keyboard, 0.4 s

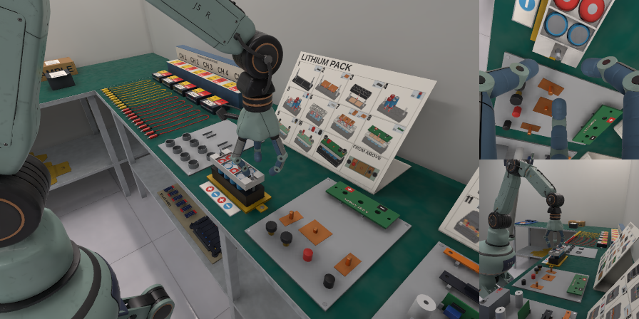R 25 373 512, 0 100 1, 87 -1 50, 51, tips 0 -32 147, 30 17 147, -29 17 147. Base. Camera 490, -3 57 82, 100 5 0

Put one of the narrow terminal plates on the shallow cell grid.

> d54 f34 s46 k1 e7 x27 thumb 0 8 -1 index -7 -4 -2 middle 7 -4 -2
